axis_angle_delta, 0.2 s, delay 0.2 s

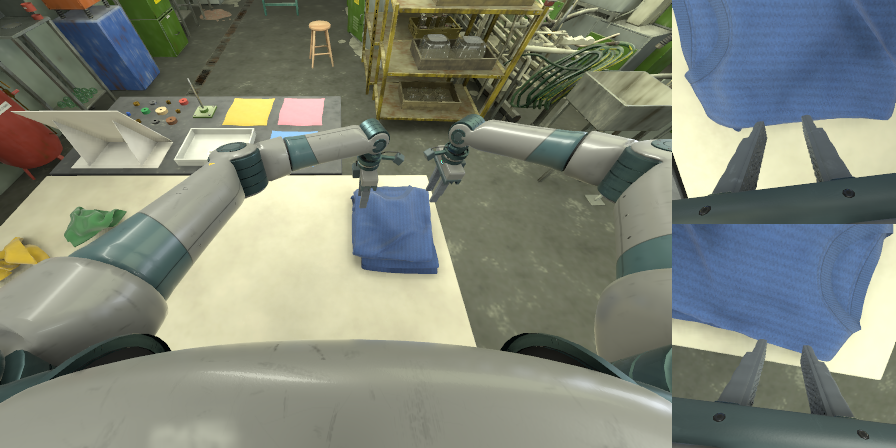R 655 -355 957, -1 0 -100, 100 3 -1, 43. L 626 -97 962, 0 1 -100, -100 -3 0, 45. Base. Head 0 58. Camera 127 -3 1598, 53 0 -85, 0 -100 0

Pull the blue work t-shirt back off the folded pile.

right position: -0.2 0.0 0.1
left position: -0.2 0.0 0.1; rotation: -0.57 -0.48 0.67 0.1
base: 2.7 -0.1 -0.1
